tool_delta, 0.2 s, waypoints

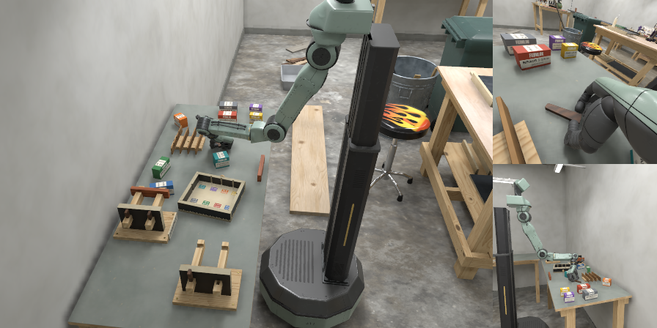R -141 1238 1713, -20 94 29, 90 6 43, 11, tips 22 35 128, 23 78 130, 8 53 89, -13 48 80. Base. Camera 1237, 0 62 78, 100 0 0

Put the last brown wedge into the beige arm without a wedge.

R499499502501500500494t500504500i501494500r500500500 B499500500
